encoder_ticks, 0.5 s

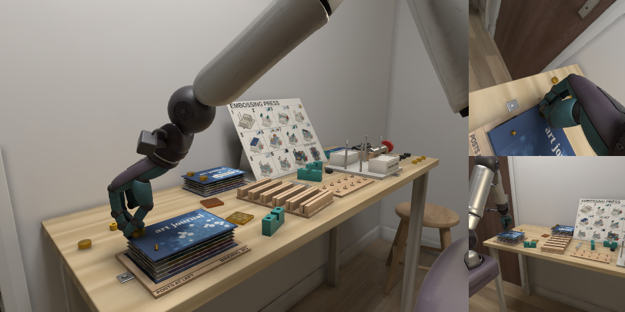R joints 2 33 28 100 -19 14 0, 565 223 66, 0 0 -100, 83 55 0, 0, tips 24 53 116, 19 60 126, 5 42 117, -10 42 58, -21 41 52. Torso joints 585. Base. Camera 84 433 298, 71 -67 -21, -69 -72 -3
2073,2426,2364,3189,1831,2209,2053,0,24,53,116,19,60,126,5,42,117,-10,42,58,-21,41,52,585,0,0,2048

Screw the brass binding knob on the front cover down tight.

2076,2428,2361,3190,1829,2210,2051,47,15,18,124,24,74,126,7,85,127,-10,41,63,-21,39,59,585,0,0,2047
